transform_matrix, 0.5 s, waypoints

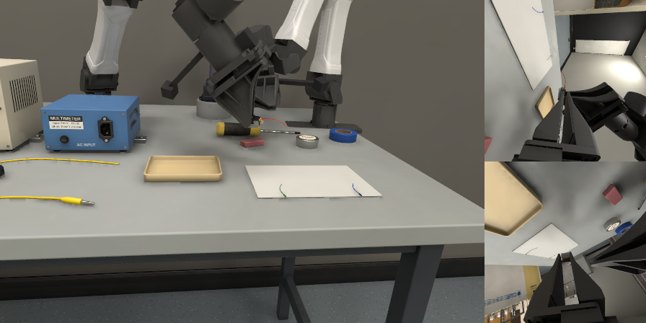R 410 78 86, -4 66 -75, -95 20 23, 16. L 367 127 104, 95 -16 -28, 24 -21 95, 5. Camera 989 62 214, -94 2 -33, 1 100 5
right matrix: -0.299 -0.953 -0.040 0.410 -0.723 0.199 0.661 0.078 -0.622 0.227 -0.749 0.086; gripper: 0.016
left matrix: 0.209 0.242 0.948 0.367 0.964 -0.215 -0.158 0.127 0.165 0.946 -0.278 0.104; gripper: 0.005

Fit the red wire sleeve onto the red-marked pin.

right matrix: -0.296 -0.951 0.085 0.426 -0.743 0.285 0.605 0.105 -0.600 0.116 -0.792 0.079; gripper: 0.012
left matrix: 0.137 0.367 0.920 0.361 0.989 -0.097 -0.109 0.155 0.049 0.925 -0.377 0.108; gripper: 0.031
